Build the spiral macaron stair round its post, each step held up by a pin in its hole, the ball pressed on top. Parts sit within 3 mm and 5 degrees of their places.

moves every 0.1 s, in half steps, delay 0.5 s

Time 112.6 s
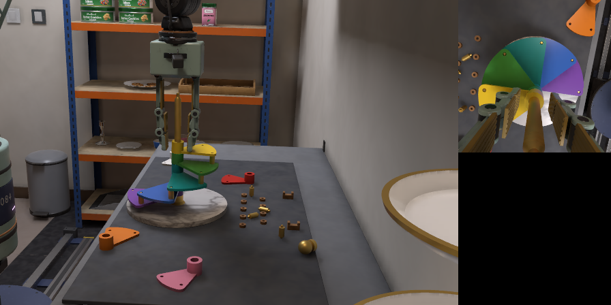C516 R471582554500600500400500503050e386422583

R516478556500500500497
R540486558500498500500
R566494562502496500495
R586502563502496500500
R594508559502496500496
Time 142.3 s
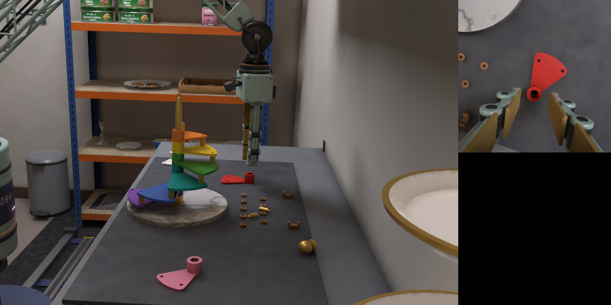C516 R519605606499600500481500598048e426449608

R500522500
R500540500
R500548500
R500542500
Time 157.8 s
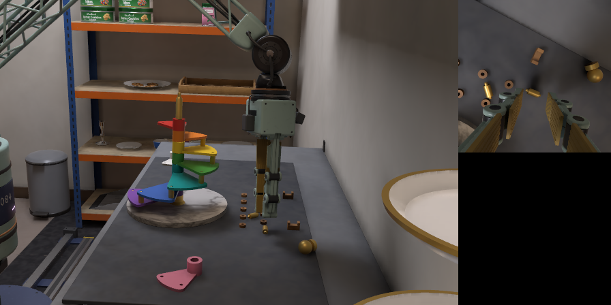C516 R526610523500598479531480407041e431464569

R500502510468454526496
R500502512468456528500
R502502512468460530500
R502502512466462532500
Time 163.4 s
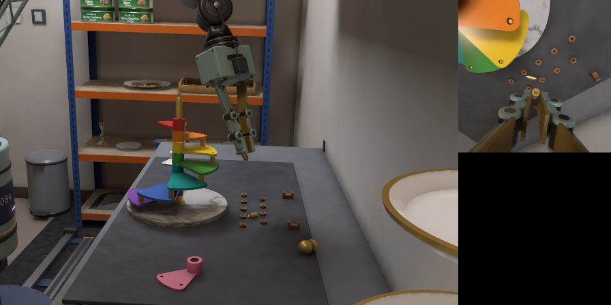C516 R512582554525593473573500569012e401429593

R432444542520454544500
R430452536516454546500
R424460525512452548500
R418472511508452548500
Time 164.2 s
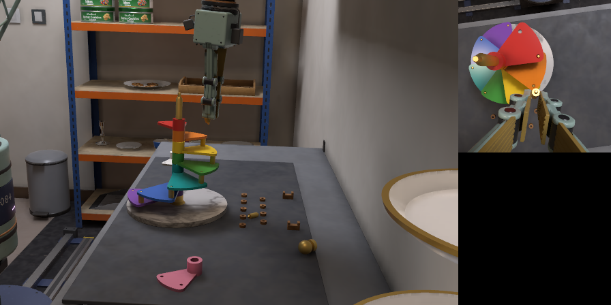C516 R489563568490599502526501597012e395426590

R478518496498488514500
R492516498
R498510498500500502500
hold
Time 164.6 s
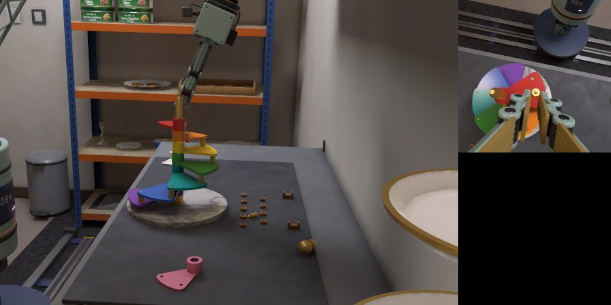C516 R472559568461592497493500600012e400429591

hold
hold
R502510502
R502518502
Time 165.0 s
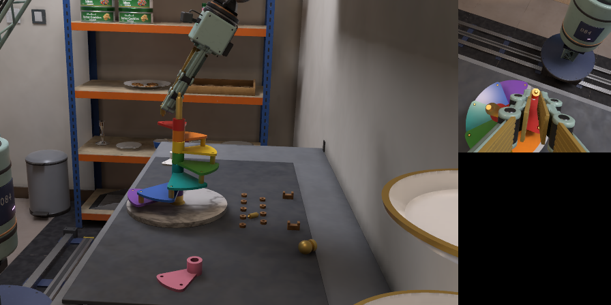C516 R466561567451587491482500598012e404432592

R502520502
R500516500
R500512500
R500510500
hold
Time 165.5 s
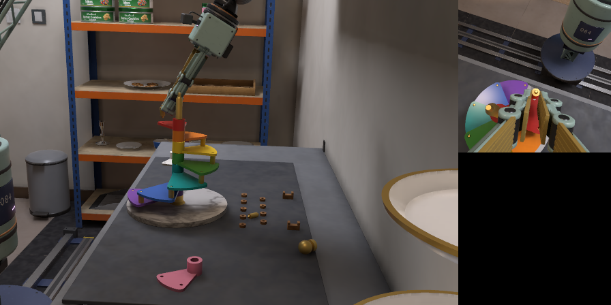C516 R466562567451587492483500599012e405432592

hold
hold
R500500500500500500517
hold
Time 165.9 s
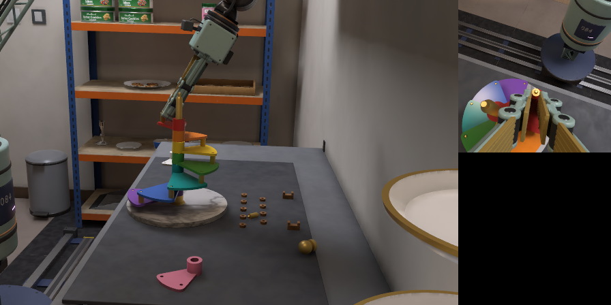C516 R466566567451587492483500599012e407434592

hold
hold
hold
hold
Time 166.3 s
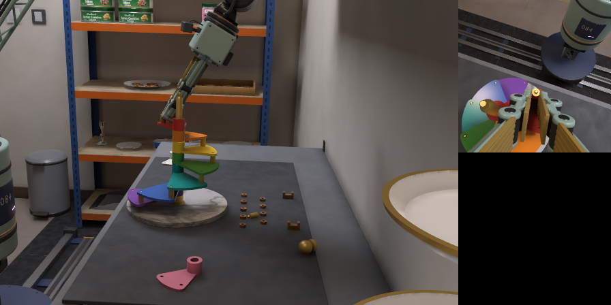C516 R466567567451587492483500599012e407434592

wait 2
R522492504
R544484508
R558480510
R556482508
R558488500500498498500
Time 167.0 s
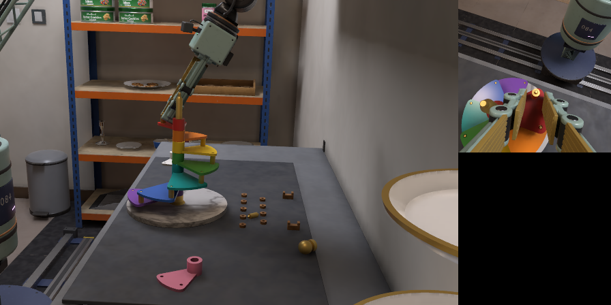C516 R466567567451587492483500599029e407434592

R556498484500498496503
R546516450502496492500
R535536416502494486505
R525546396504492484500
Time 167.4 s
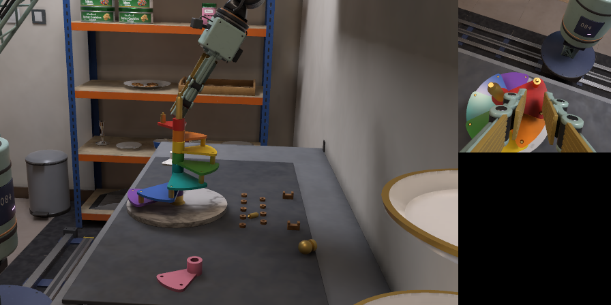C516 R473564568451587492483500599029e411437593

R525550394504490482500
R525550394502490482503
R523548396502492480505
R523550396502492480500
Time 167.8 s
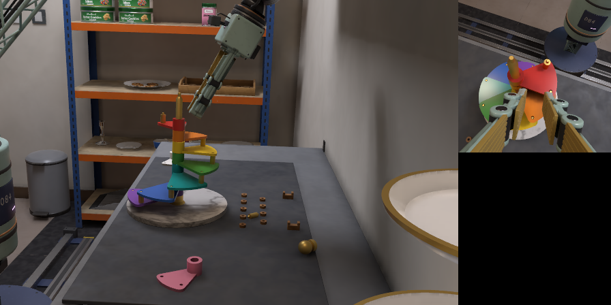C516 R484563564453588491481500598030e417442590

R521550394502490480500
R519548392502490480500
R513548392502490480505
R505550392502490480500
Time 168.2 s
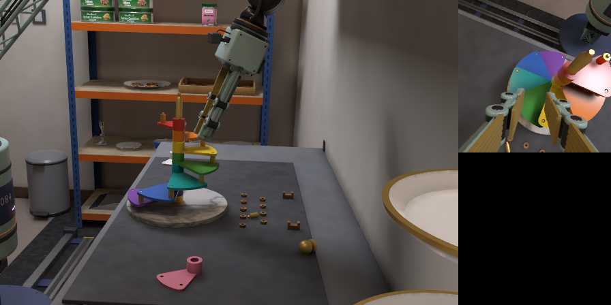C516 R490573543462592492476498597037e418446579

R499550392502492480500
R493548392502492482500
R489550392504492482504
R483550392504490482500
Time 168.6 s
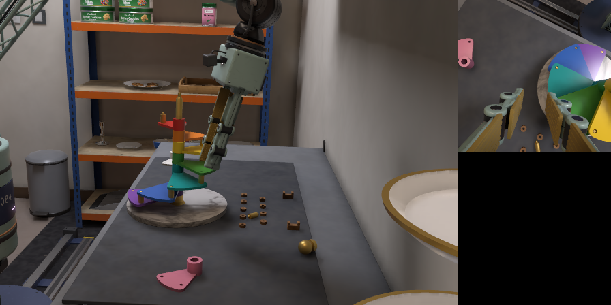C516 R494583521474596494470498595039e418450566

R477546394504492482500
R477538412502494484500
R482532432500494486500
R488520456
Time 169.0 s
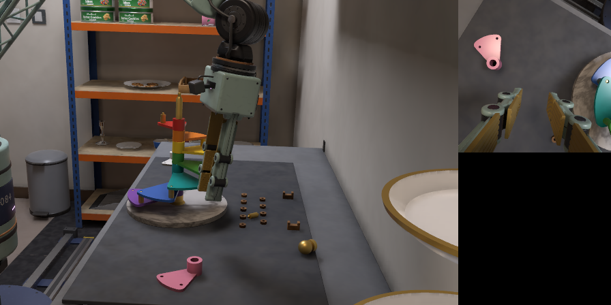C516 R494593499485599496465498594044e415454552

R492512474498498494500
R498504488
hold
hold
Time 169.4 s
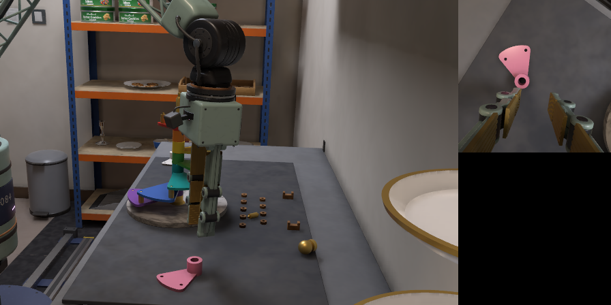C516 R490603479495600500460498591048e411459537

hold
R500520500500500500500
R500542500
R500552500
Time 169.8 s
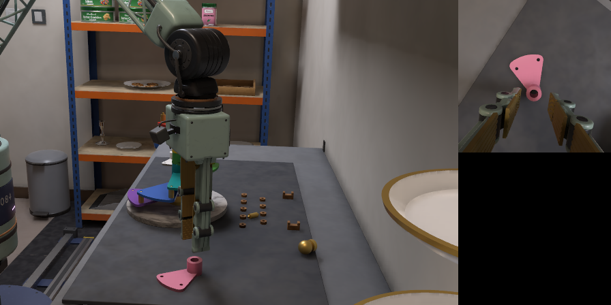C516 R488606472500600500458500591048e408459533

R500542500
R500536500
R500532500
R498520502
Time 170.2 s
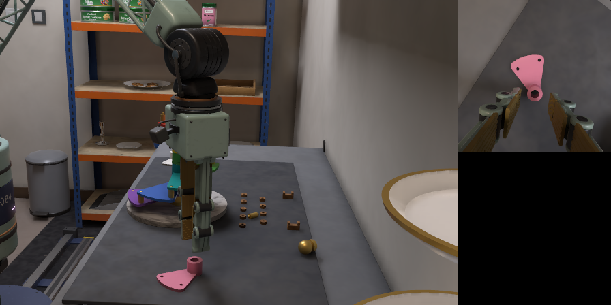C516 R489606472500600500458500591048e409460533

hold
R500500500
R500500498500500500460
R500500500500500500460
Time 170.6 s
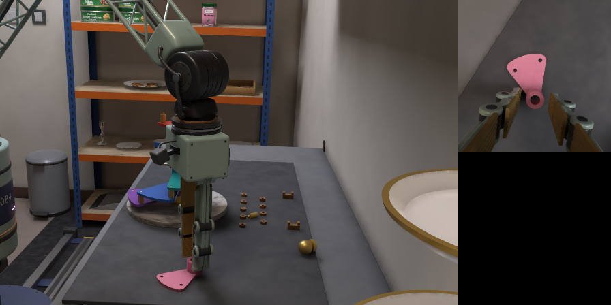C516 R489616472500600500458500591048e412464531

R500500500500500500460
R500500500500500500460
R500500500500500500469
hold
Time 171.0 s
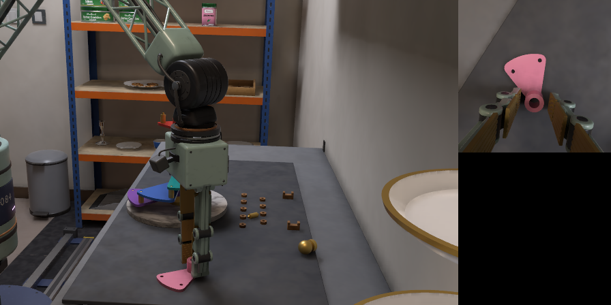C516 R489618472500600500458500591048e412465530

hold
hold
R500478500
R500454502
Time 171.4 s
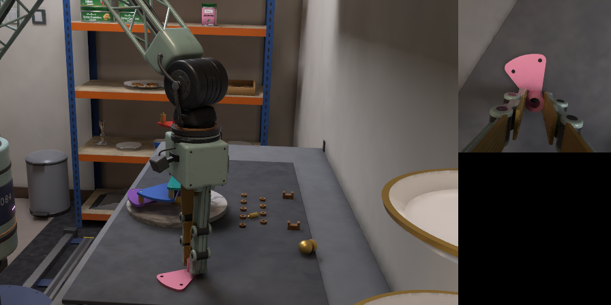C516 R489618472500600500458500591028e412465530

R498434510500504500500
R496432520500510502500
R492424536500520502500
R490412550500528502500
R486404560502532502500
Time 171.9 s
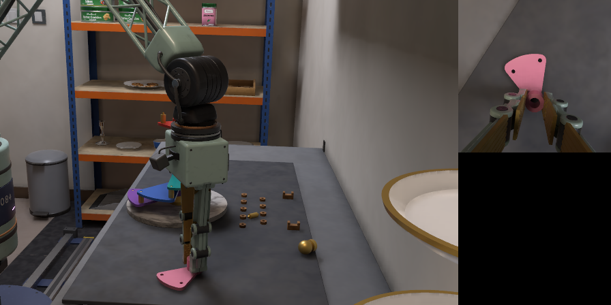C516 R488616472500600500458500591027e412464531

R486406564502532502500
R488406562504534502500
R488408562504534502500
R488408562504532502500
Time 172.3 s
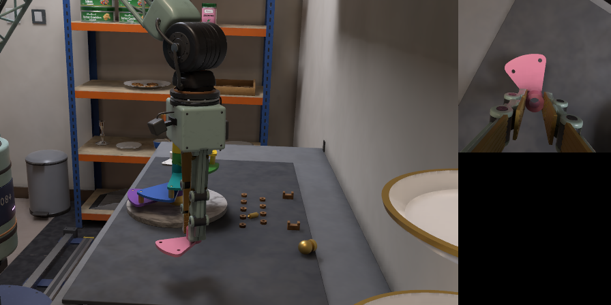C516 R487601477501600499467501594027e407456536

R486408564502532502500
R486406562502534502500
R488406562504534502500
R488410566504534502500
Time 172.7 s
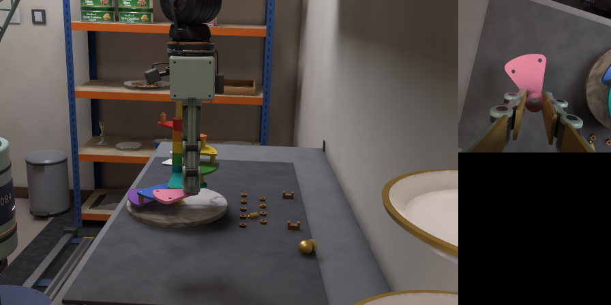C516 R485581490501600499491501600027e399442548

R486416570504534502500
R485426580502536502500
R483436590502538502500
R481452600502538502500
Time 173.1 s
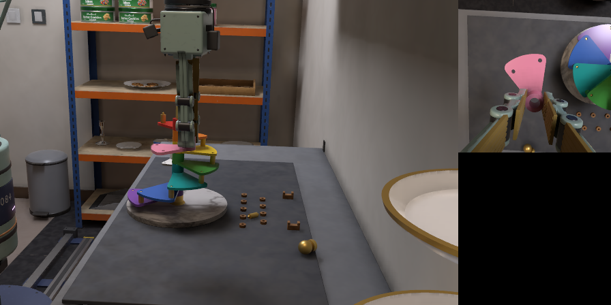C516 R482562503501600499515501599027e390431559

R479466604504538502500
R479486608504538502500
R479498606504534502500
R483508588504528502500
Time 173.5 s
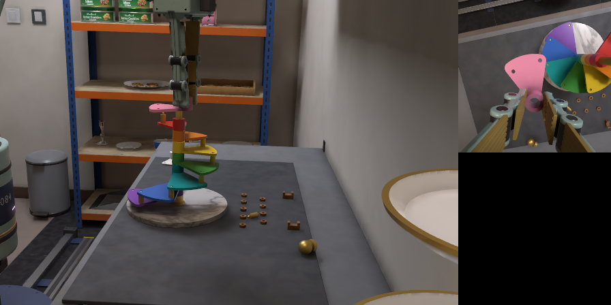C516 R479545519501600499540501592027e381422570

R486510566504520502500
R492508542506514502500
R496506526504508502500
R498504510
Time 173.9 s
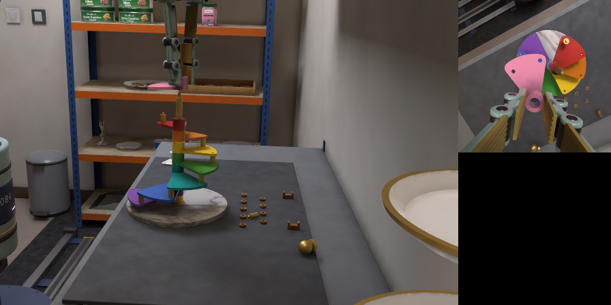C516 R475539540501600498563501577027e372415583

R500502504
hold
hold
R502512500
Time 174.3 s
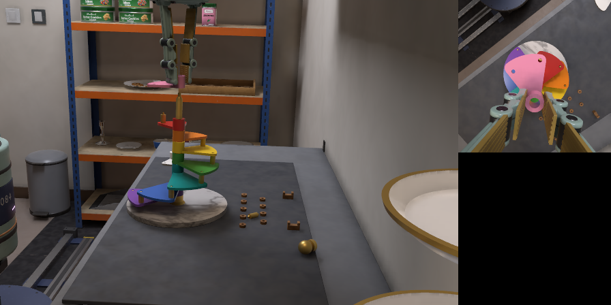C516 R472541553500600499573501568027e368412589

R502524500500502498500
R502532500
R500530500
R500538500
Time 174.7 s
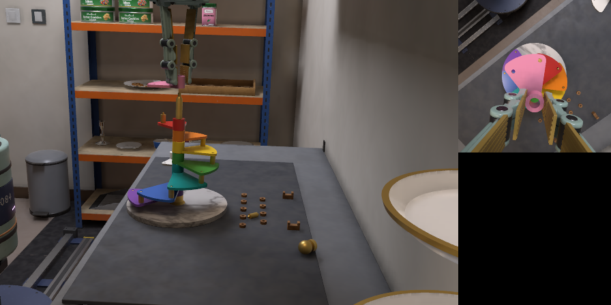C516 R472541554500600500574500568027e368412589

R500546500
R498554500
R498554500
R500540500
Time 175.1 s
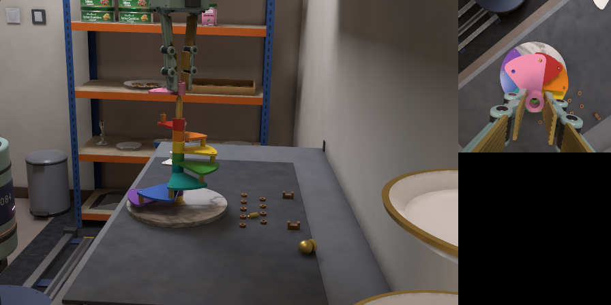C516 R472546554500600500574500567027e370413589

R498522500
R498508500500498500500
R496504502
R496506502
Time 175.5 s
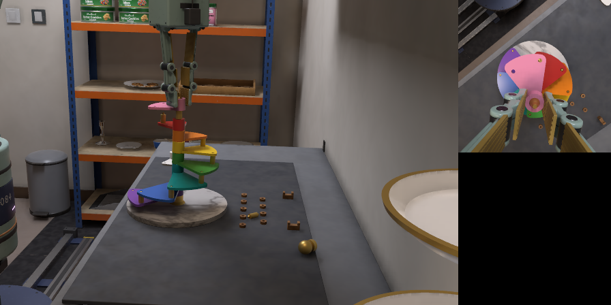C516 R472556554500600500574500567027e373415588

hold
R498504500
hold
hold
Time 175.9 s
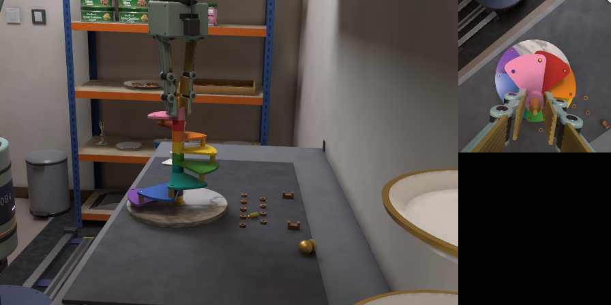C516 R472560554500600500574500568027e375416587

hold
R500504500500500500522
hold
hold
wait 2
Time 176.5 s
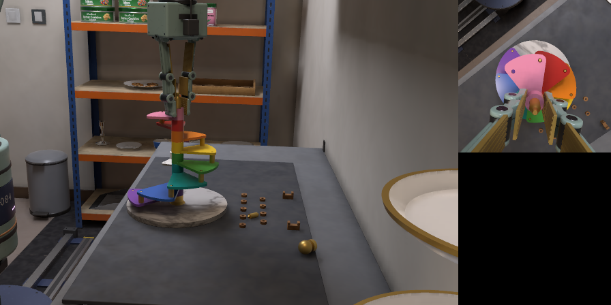C516 R471560554500600500574500568027e375416587

hold
hold
hold
R512490486
R526482472
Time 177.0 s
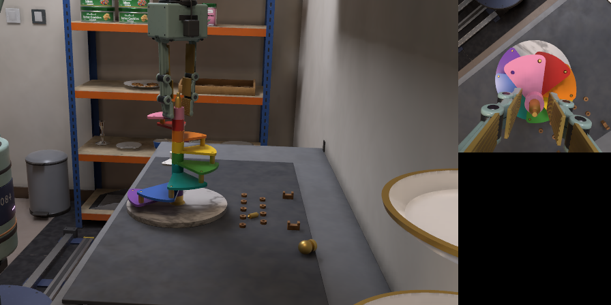C516 R471561554500600500574500568050e375416587

R538482462500496500500
R544492466500490500497
R556516474500474500500
R566542482500458500493
R572564487498446500500
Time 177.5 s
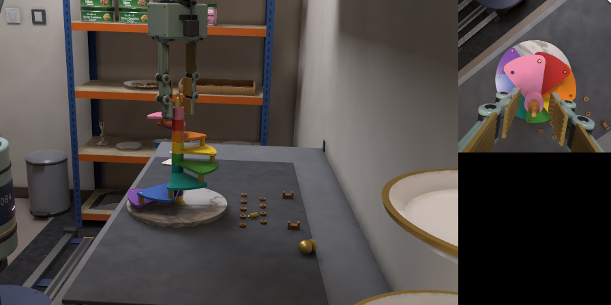C516 R472560553500600500574500568050e376416587

R572570491498442498496
R570572496498440496500
R568576496500440496496
R566578496500440496500
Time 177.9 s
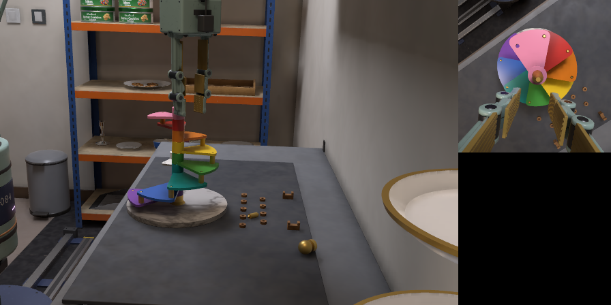C516 R481558546500600500567500574047e383420582

R564582494500440496497
R558584496498440496500
R554586496498440496496
R552586496500440496500
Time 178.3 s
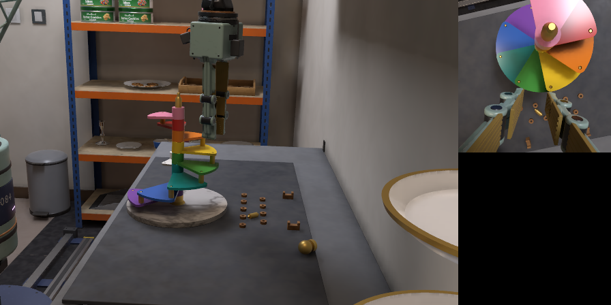C516 R496572544499600500533500594039e399431578

R548586496500444496500
R538570498500454496500
R528552500498466494500
R518532500498478494500
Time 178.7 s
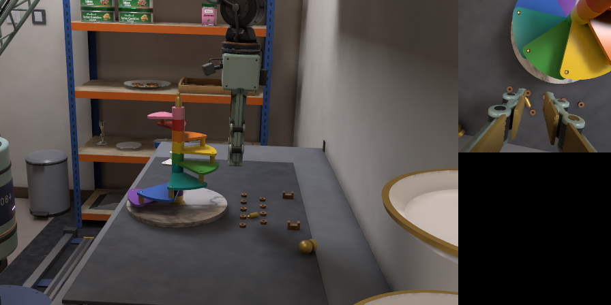C516 R509589543498600501490499599031e414443575

R508520500500488496500
R504508500500494498500
hold
hold
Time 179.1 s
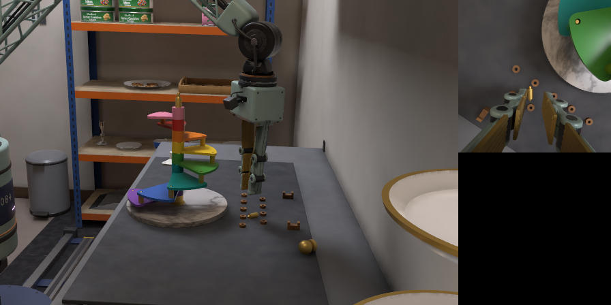C516 R518605542498600501453498588027e426456572

R500500500
R500504500
R500518500
R500532500
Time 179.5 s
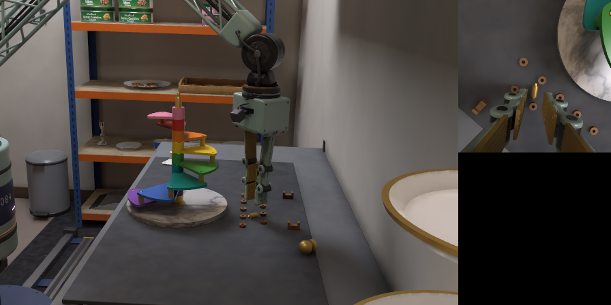C516 R521610542500600500443499582027e428459571

R500538500
R500532500
R500530500
R500526500
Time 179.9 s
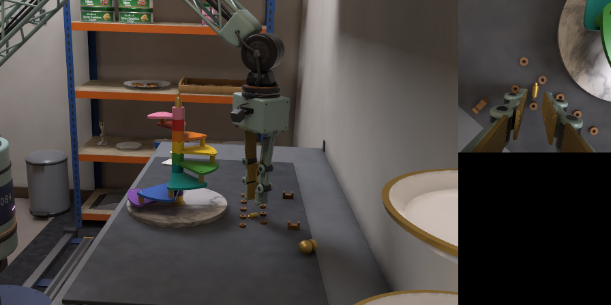C516 R521610542500600500443500582027e428459571

R500516500
hold
R500500500
R500500500500500500473
